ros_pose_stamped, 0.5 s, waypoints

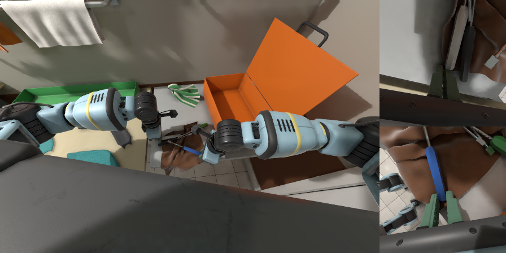R 374 -11 800, 6 28 -96, 99 -15 1, 14. L 426 193 794, 1 0 -100, -95 -31 -1, 4. Base. Head 9 57. Camera 178 11 1307, 53 9 -84, 16 -99 0
right_pose: {position: {x: 0.3741, y: -0.0114, z: 0.8004}, orientation: {x: -0.750, y: -0.645, z: -0.114, w: 0.089}}
right_gripper: {position: 0.0144}
left_pose: {position: {x: 0.4258, y: 0.1932, z: 0.7936}, orientation: {x: -0.809, y: 0.587, z: -0.002, w: 0.002}}
left_gripper: {position: 0.0037}
base: {forward: 0.0000, left: 0.0000, turn_left: 0.000}
head: {pan: 0.162, tilt: 0.999}

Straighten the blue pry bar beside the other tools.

right_pose: {position: {x: 0.3744, y: -0.0114, z: 0.7995}, orientation: {x: -0.750, y: -0.645, z: -0.113, w: 0.089}}
right_gripper: {position: 0.0000}
left_pose: {position: {x: 0.4238, y: 0.1929, z: 0.7906}, orientation: {x: -0.809, y: 0.587, z: -0.002, w: 0.002}}
left_gripper: {position: 0.0000}
head: {pan: 0.161, tilt: 0.999}
